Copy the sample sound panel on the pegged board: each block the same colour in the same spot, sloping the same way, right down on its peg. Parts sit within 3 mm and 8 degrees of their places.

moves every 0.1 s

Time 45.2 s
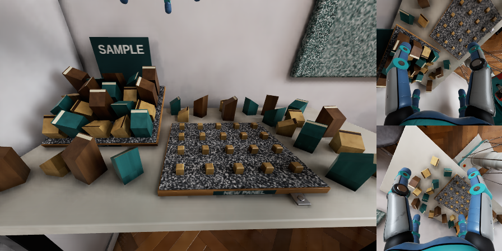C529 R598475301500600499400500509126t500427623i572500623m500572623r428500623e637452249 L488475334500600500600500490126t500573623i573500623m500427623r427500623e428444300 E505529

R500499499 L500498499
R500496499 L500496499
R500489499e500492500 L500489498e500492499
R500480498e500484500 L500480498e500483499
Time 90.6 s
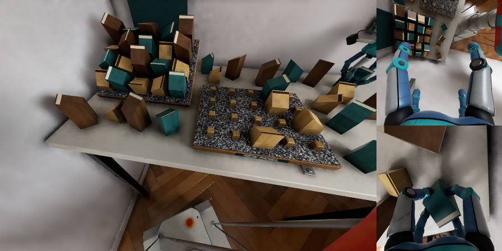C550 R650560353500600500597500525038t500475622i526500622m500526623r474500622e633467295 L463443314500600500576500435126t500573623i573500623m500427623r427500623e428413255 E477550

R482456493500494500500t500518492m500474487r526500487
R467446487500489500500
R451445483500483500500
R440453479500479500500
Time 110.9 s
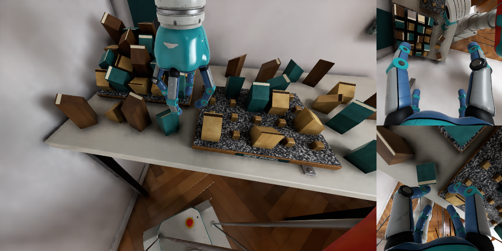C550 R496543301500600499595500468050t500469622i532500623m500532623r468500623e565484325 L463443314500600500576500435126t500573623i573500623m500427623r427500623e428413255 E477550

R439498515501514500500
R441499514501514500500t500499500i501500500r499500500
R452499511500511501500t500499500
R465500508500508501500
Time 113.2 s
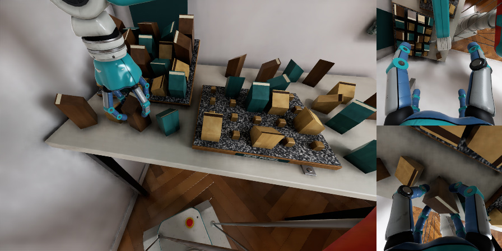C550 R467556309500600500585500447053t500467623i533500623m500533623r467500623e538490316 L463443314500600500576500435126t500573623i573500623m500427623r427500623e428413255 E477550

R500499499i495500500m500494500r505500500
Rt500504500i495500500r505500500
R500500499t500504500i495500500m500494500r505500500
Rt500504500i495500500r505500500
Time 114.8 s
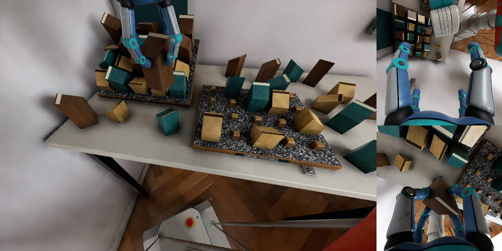C550 R490526313500600500588501453037t500474622i526500622m500525622r475500622e561474326 L463443314500600500576500435126t500573623i573500623m500427623r427500623e428413255 E477550

R567492512499494499500
R567497513500494499500
R567499512500493500500
R567499512500493500500
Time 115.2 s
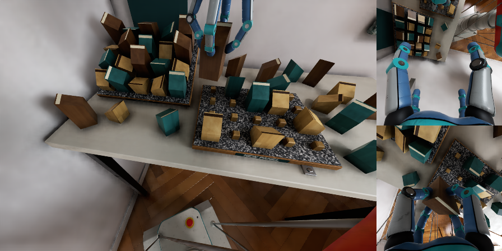C550 R518524319500600500593500462037t500474622i525500622m500525622r475500622e591471324 L463443314500600500576500435126t500573623i573500623m500427623r427500623e428413255 E477550

R566499512500494499500
R567499512500494499500
R566498512500494500500
R566498513499494499500
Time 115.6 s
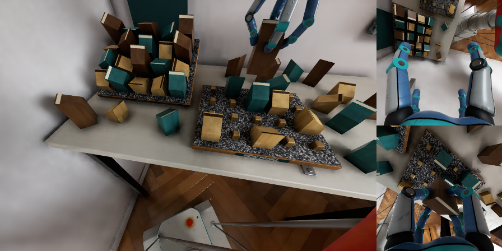C550 R547524324499600500596501471037t500474622i525500622m500525622r475500622e618463310 L463443314500600500576500435126t500573623i573500623m500427623r427500623e428413255 E477550

R567499513499493499500
R565500512500493500500
R560508511500494500500
R553520510500495499500
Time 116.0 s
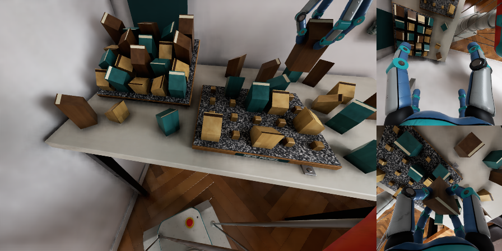C550 R574525330500600500598500480037t500474622i525500622m500525622r475500622e633452292 L463443314500600500576500435126t500573623i573500623m500427623r427500623e428413255 E477550

R536535507500497499500
R520543505500498500500
R508537502
R502525500
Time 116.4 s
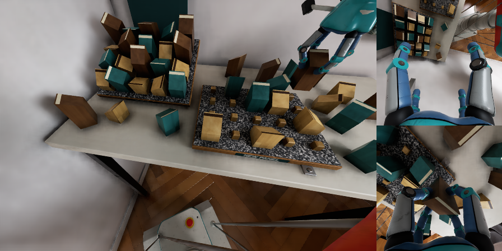C550 R585541332500600499599500483037t500474622i525500622m500525622r475500622e635456290 L463443314500600500576500435126t500573623i573500623m500427623r427500623e428413255 E477550

R500512499
R500503499
R500500499501500500500
hold
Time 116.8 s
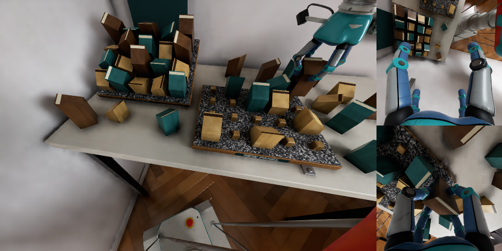C550 R585545332500600500599500483037t500474622i525500622m500525622r475500622e635458291 L463443314500600500576500435126t500573623i573500623m500427623r427500623e428413255 E477550

hold
hold
R500502499500499501500
R500506500
R500509500500499501500
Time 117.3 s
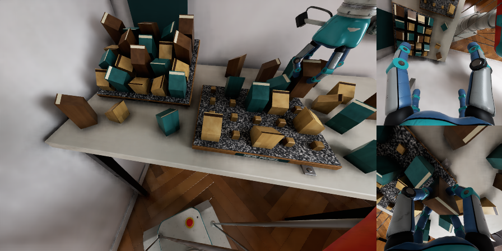C550 R585547332499600500599501484037t500474622i525500622m500525622r475500622e635458292 L463443314500600500576500435126t500573623i573500623m500427623r427500623e428413255 E477550

R500509500
R500509499
R500508499
R500507500e497503504
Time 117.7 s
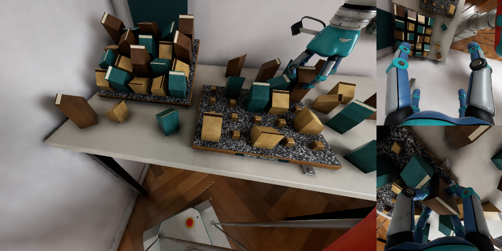C550 R585551332499600500599501484037t500474622i525500622m500525622r475500622e634461292 L463443314500600500576500435126t500573623i573500623m500427623r427500623e428413255 E477550

R500505500
hold
Rt500525486i465500478m500464478r535500478
hold
hold
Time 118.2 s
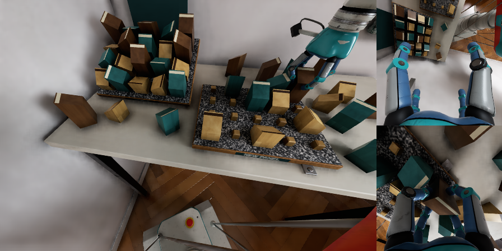C550 R585552332498600500599502484037t500475622i525500622m500525622r475500622e634460293 L463442314500600500576500435126t500573623i573500623m500427623r427500623e428413255 E477550

Rt500513494i480500491m500480491r520500491
Rt500499500i499500500m500499500r501500500
R500500499t500498500i501500500m500501500r499500500
R499497499t500497500i502500500m500502500r498500500
R499489499t500497500i503500500m500503500r497500500
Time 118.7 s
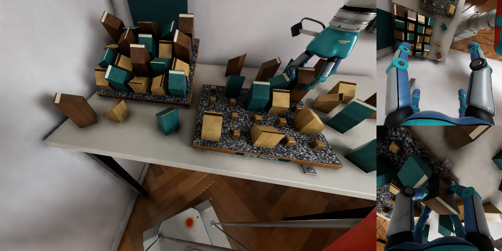C550 R585551332498600500599502484042t500472622i528500622m500528623r472500622e634460293 L463443314500600500576500435126t500573623i573500623m500427623r427500623e428413255 E477550

R500478500
R504464502500502500500t500498500
R510459506500505500500i502500500m500503500r498500500
R524469517500511500500t500498501i502500500m500503500r497500500
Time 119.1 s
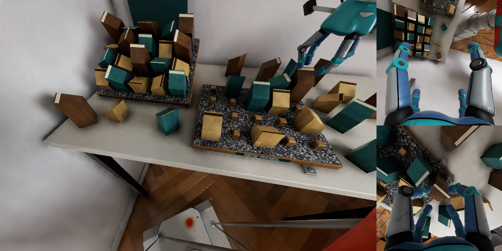C550 R587539334498600500598502481047t500469622i530500622m500530623r470500622e635453289 L463442314500600500576500435126t500573623i573500623m500427623r427500623e428413255 E477550

R537486527500518500500t500498501i503500500
R546495535500523500500t500498501m500502500
R551498538499525499500i502500501r498500501
R553499539499525499500
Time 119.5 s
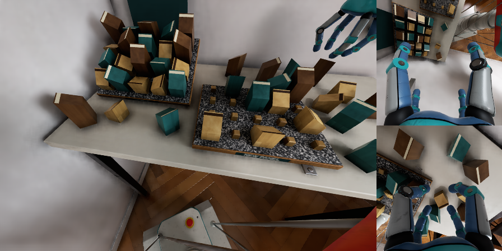C550 R605535348499600500587501451052t500468623i533500623m500532623r468500623e635452288 L463443314500600500576500435126t500573623i573500623m500427623r427500623e428413255 E477550

R551501538500524500500
R543509532500521500500
R533517524500517499500
R519521513501510499500
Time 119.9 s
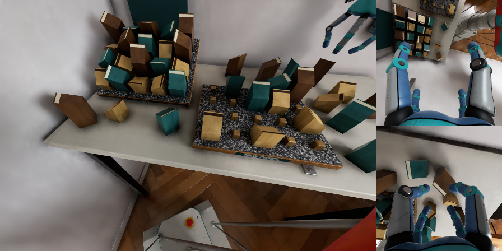C550 R623539362499600499568500427052t500467623i534500623m500533623r466500623e633460295 L463443314500600500576500435126t500573623i573500623m500427623r427500623e428413255 E477550

R509518506501504499500
R503510501
R500504499
hold
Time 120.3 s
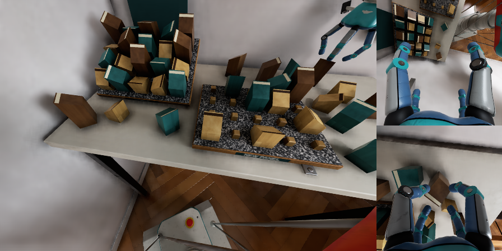C550 R626545363500600500566500425052t500467623i534500623m500533623r466500623e632464296 L463442314500600500576500435126t500573623i573500623m500427623r427500623e428413255 E477550

hold
R500499500
hold
hold
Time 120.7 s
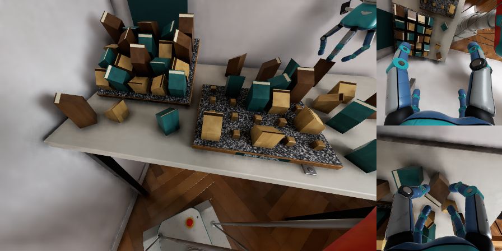C550 R626545363500600500566500425052t500467623i534500623m500533623r466500623e632464296 L463443314500600500576500435126t500573623i573500623m500427623r427500623e428413255 E477550

hold
R501508500
R501518501
R501524500
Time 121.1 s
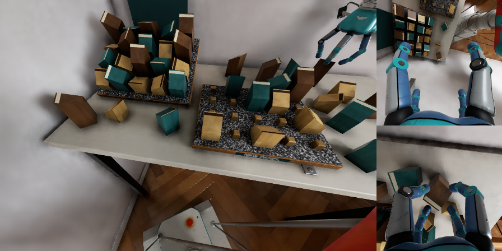C550 R626549364500600500566500425052t500467623i534500623m500533623r466500623e631466297 L463443314500600500576500435126t500573623i573500623m500427623r427500623e428413255 E477550

R500522500e495511506
R500513499e496505505
R500503500
hold
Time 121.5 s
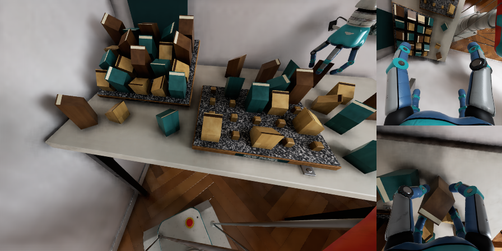C550 R626557364500600500566500425052t500467623i534500623m500533623r466500623e629470299 L463444314500600500576500435126t500573623i573500623m500427623r427500623e428413255 E477550

hold
hold
hold
R500499499t500504501i495500500m500496501r505500500
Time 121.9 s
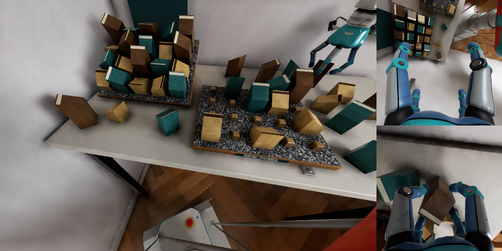C550 R626557364500600500566500425052t500467623i534500623m500533623r466500623e629470299 L463444314500600500576500435126t500573623i573500623m500427623r427500623e428413255 E477550

hold
R500500499t500505500i494500500m500496500r505500500
Rt500505500i494500500m500494500r506500500
Rt500505498i494500498m500494498r506500498
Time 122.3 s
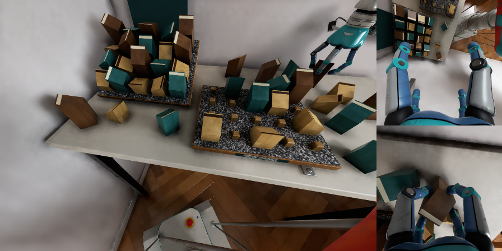C550 R626557364500600500566500425043t500472623i528500623m500529623r471500623e629470299 L463444314500600500576500435126t500573623i573500623m500427623r427500623e427413255 E477550

Rt500513495i482500493m500482493r518500493
Rt500521490i471500485m500471485r529500485
R499496498t500522489i471500484m500470484r529500484
R494485492500504500500t500521490i472500485m500472485r528500485
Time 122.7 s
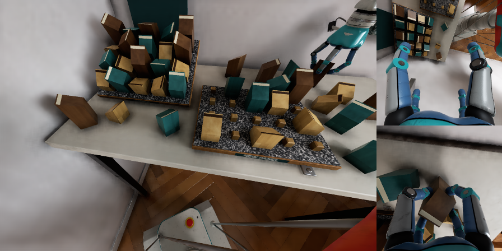C550 R626557363500600500566500425038t500475623i525500622m500526622r474500622e629470299 L463444314500600500576500435126t500573623i573500623m500427623r427500623e427413255 E477550

R486472484500508500500t500520491i473500486m500473486r527500486
R474456472500515500500t500519491
R464445460500521501500i474500487r526500487
R458441452500526501500m500473487
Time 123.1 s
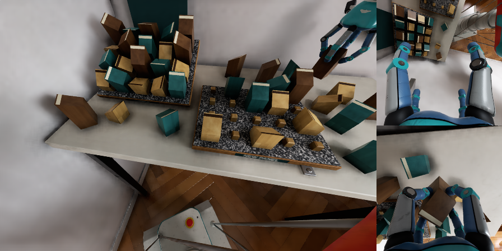C550 R615540353500600500549500413038t500475622i525500622m500526622r474500622e635455290 L463444314500600500576500435126t500573623i573500623m500427623r427500623e428413255 E477550

R454444449500528500500
R453459448499528500500
R453478448499528501500
R456501452499526501500
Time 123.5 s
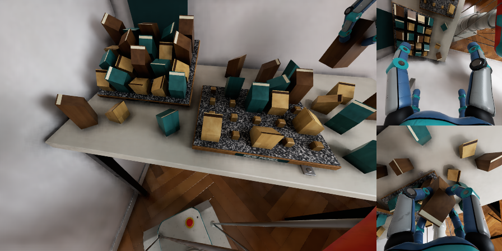C550 R595523331500600500510500401038t500475622i525500622m500526622r474500622e637441279 L463444314500600500576500435126t500573623i573500623m500427623r427500623e428413255 E477550

R461520457500524501500
R471537469500517501500
R483546482499510500500
R493541493499505500500
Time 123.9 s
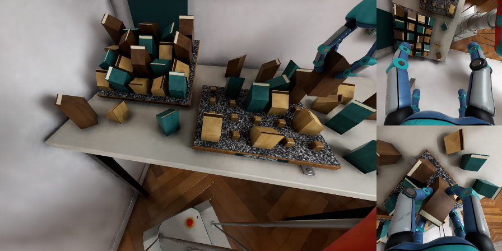C550 R583537317501600500485500401038t500475622i525500622m500526622r474500622e637449285 L463444314500600500576500435126t500573623i573500623m500427623r427500623e428413255 E477550

R498527498
R500513499
R500504499
hold
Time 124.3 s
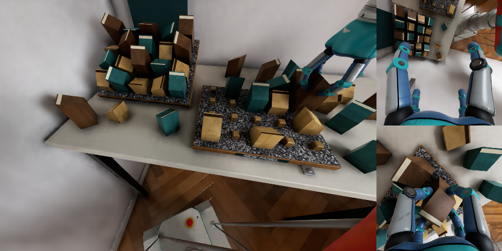C550 R582545317500600500483500401038t500475622i525500622m500526622r474500622e636454287 L463443314500600500576500435126t500573623i573500623m500427623r427500623e428413255 E477550

R500499500
hold
hold
R501502499
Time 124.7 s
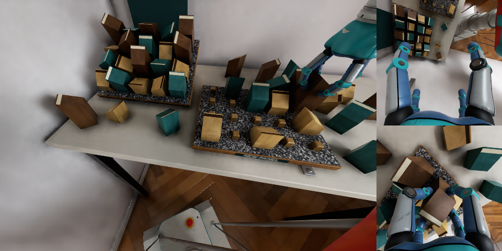C550 R582546317500600500483500401038t500475622i525500622m500526622r474500622e636454287 L463443314500600500576500435126t500573623i573500623m500427623r427500623e428413255 E477550

R501505500
R500507500
R500508500
R500509499
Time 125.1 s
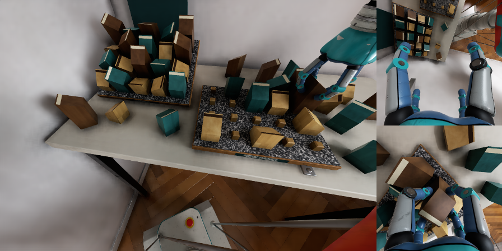C550 R582549317500600500483500401038t500475622i525500622m500526622r474500622e636456288 L463444314500600500576500435126t500573623i573500623m500427623r427500623e427413255 E477550

R500509499
R500507500
R500505500
hold
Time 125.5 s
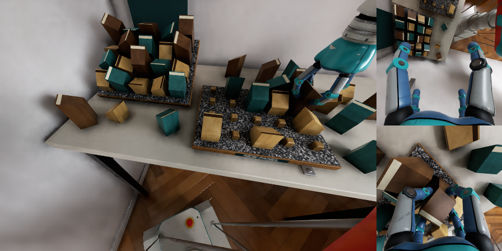C550 R582553317500600500483500401038t500475622i525500622m500526622r474500622e636459290 L463444314500600500576500435126t500573623i573500623m500427623r427500623e427413255 E477550

hold
hold
Rt500515494i480500491m500479491r520500491
Rt500505499i493500498m500492498r507500498
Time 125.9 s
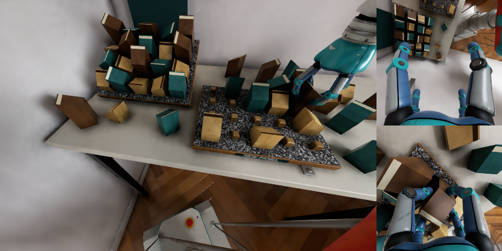C550 R582552317500600500483500401038t500475622i526500622m500526622r474500622e636459290 L463444314500600500576500435126t500573623i573500623m500427623r427500623e427413255 E477550

R501499499t500499500i501500500m500501500r499500500
R501496499t500498500i502500500m500502500r498500500
R500487499t500497500i503500500m500503500r497500500
R500475500t500496500i504500500m500504500r497500500
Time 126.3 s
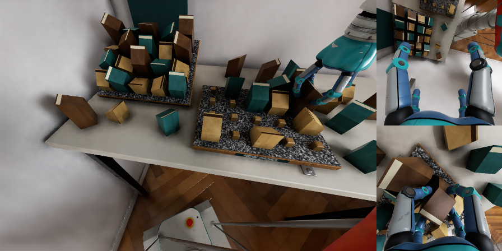C550 R582550317500600500483500401043t500472623i528500623m500529623r471500623e636457289 L463444314500600500576500435126t500573623i573500623m500427623r427500623e427413255 E477550

R503468500500501500500t500496500i505500500m500504500r496500500
R509468502t500496500
R525479509500502500500
R541492516500504501500m500501500
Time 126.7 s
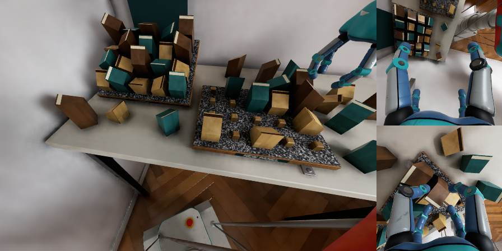C550 R587539319500600500481500402052t500467623i533500623m500532623r468500623e637447283 L463443314500600500576500435126t500573623i573500623m500427623r427500623e428413255 E477550

R555499522500506501500
R563500525500507500500r499500500
R566502526500507500500
R566508526500507500500
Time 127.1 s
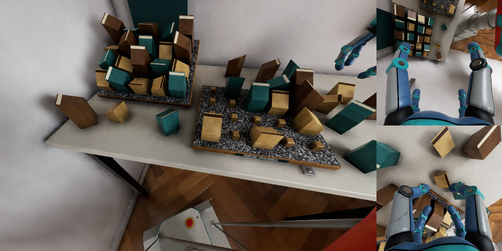C550 R613540330500600500472500404052t500467623i533500623m500533623r467500623e638442278 L463443314500600500576500435126t500573623i573500623m500427623r427500623e428413255 E477550

R557523523500506500500
R544536518500505500500
R527535510
R512525504501501499500
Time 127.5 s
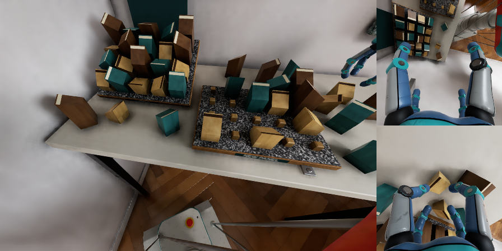C550 R632552337499600499465499406052t500467623i533500623m500533623r467500623e638451282 L463444314500600500576500435126t500573623i573500623m500427623r427500623e427413255 E477550

R503513500
hold
R500500500
R500500500
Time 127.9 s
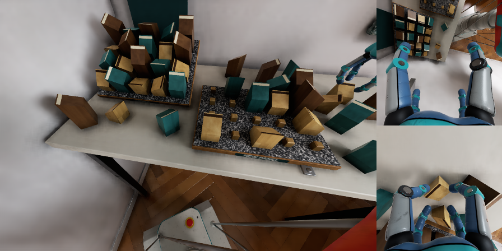C550 R633556338500600500464500407052t500467623i533500623m500533623r467500623e638454284 L463443314500600500576500435126t500573623i573500623m500427623r427500623e427413255 E477550

hold
hold
hold
R499508499
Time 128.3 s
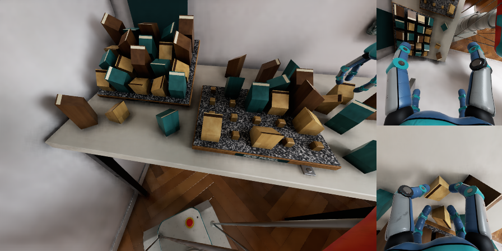C550 R633556338500600500464500407052t500467623i533500623m500533623r467500623e638454284 L463443314500600500576500435126t500573623i573500623m500427623r427500623e427413255 E477550

R499517500e497509508
R499523500e497514509
R499520501500499500500
R500514498
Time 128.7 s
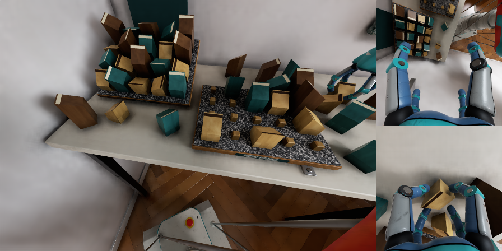C550 R633565338500600500465500406052t500467623i533500623m500533623r467500623e638459287 L463443314500600500576500435126t500573623i573500623m500427623r427500623e428413255 E477550

hold
hold
hold
R501499500t500504500i497500500m500496500r503500500
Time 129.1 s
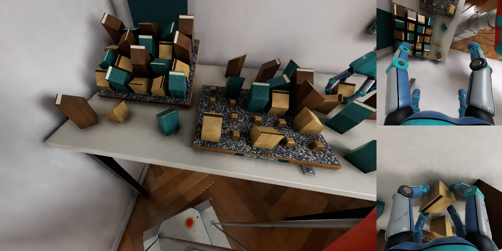C550 R632566338500600500465500406052t500467623i533500623m500533623r467500623e637460287 L463443314500600500576500435126t500573623i573500623m500427623r427500623e428413255 E477550

R501500500t500505500i496500500r504500500
Ri496500500m500496500
Rt500505500i496500500m500496500r504500500
R500499499t500504500i496500500m500496500r504500500
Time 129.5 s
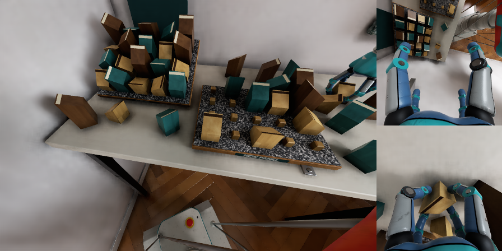C550 R633566338500600500465500406043t500472623i529500623m500529623r471500623e637461287 L463443314500600500576500435126t500573623i573500623m500427623r427500623e428413255 E477550

Ri496500500m500496500r504500500
Rt500501500i499500500m500499500r501500500
R499496499t500512495i484500494m500483493r515500494
R496486499500498500500t500522489i470500485m500470484r528500485
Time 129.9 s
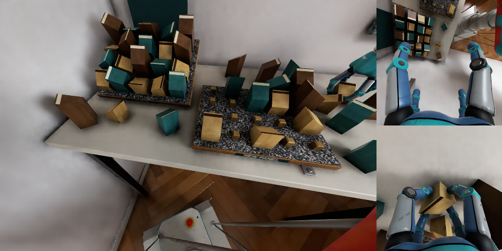C550 R632566337500600500465500406039t500474623i527500623m500527623r474500622e637460287 L463443314500600500576500435126t500573623i573500623m500427623r427500623e428413255 E477550

R489473499500495500500t500525487i467500481m500466481r532500482
R473458497500487500500t500523488i469500483m500469483r529500484
R456446495500479500500t500522489i471500484m500470484r528500486
R443442493500472500500t500521489r527500486
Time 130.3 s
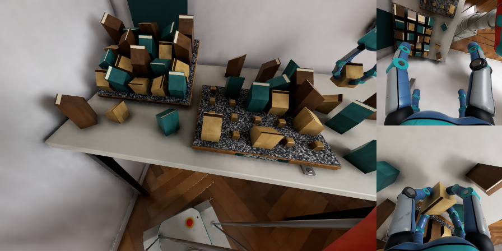C550 R618547336500600500488500401038t500475622i526500622m500526622r475500622e638450283 L463443314500600500576500435126t500573623i573500623m500427623r427500623e428413255 E477550

R437444491500468500500t500521490i471500485
R435460489500468500500m500471485
R435476487500468500500
R436489485500468500500
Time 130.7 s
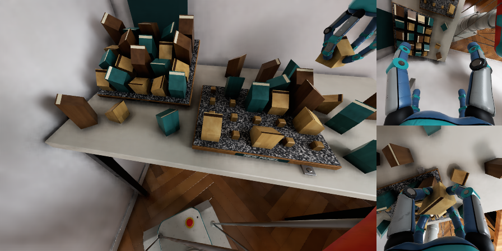C550 R590532332500600500536500407038t500475622i526500622m500526622r475500622e637447284 L463443314500600500576500435126t500573623i573500623m500427623r427500623e428413255 E477550

R436496484500467500500
R436499481499467500500e484525534
R436499478499467500500
R438499475500468500500
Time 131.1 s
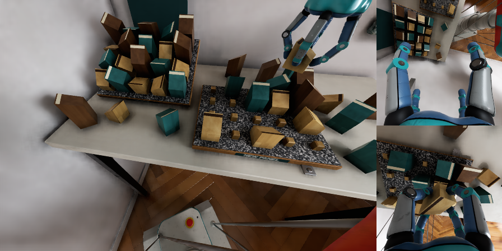C550 R563532323500600500576500434038t500475622i526500622m500526622r475500622e630457298 L463443314500600500576500435126t500573623i573500623m500427623r427500623e428413255 E477550

R440503473500468500500
R441513473500468501500t500520490i472500485r526500487
R446525474500471500500
R458538479500478500500
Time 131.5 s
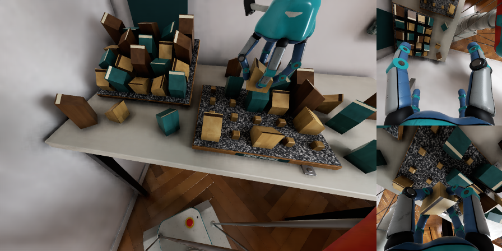C550 R539540312500600500597500474038t500475622i526500622m500526622r475500622e613473314 L463443314500600500576500435126t500573623i573500623m500427623r427500623e428413255 E477550

R472545486500485500500
R487538492500493501500e484525503
R496525496
R500512499
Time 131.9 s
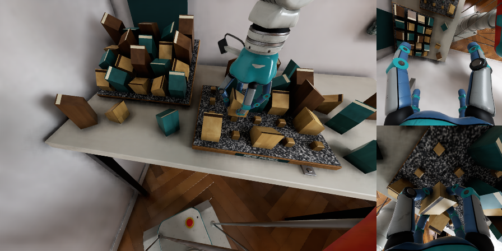C550 R534555309500600500599500483038t500475622i526500622m500526622r475500622e604485316 L463443314500600500576500435126t500573623i573500623m500427623r427500623e428413255 E477550

R501504500500500500500
R501500500
hold
hold
